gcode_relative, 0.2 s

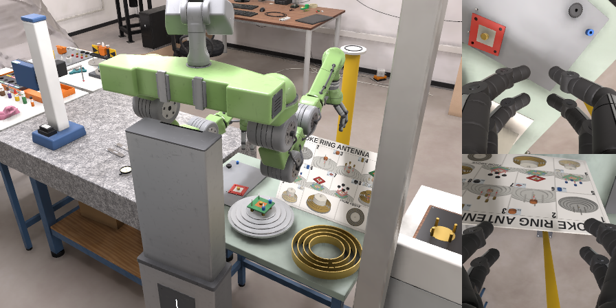R 590 -214 345, 0 0 -100, 0 100 0, 100, tips 18 -58 146, 18 58 147, -18 58 147, -18 -58 147. L 591 126 161, -1 -1 -100, 91 41 -1, 19, tips 18 18 146, 18 -18 146, -18 -18 147, -18 18 147. Base. Camera -971 -641 1139, 76 41 -50, 47 -88 -2

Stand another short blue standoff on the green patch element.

T1 G91 G1 X0.1 Y0.4 Z0.0 A0.0 B0.0 C0.0 S100.4
T2 G91 G1 X29.1 Y28.8 Z-20.8 A0.5 B0.0 C-1.6 S19.8
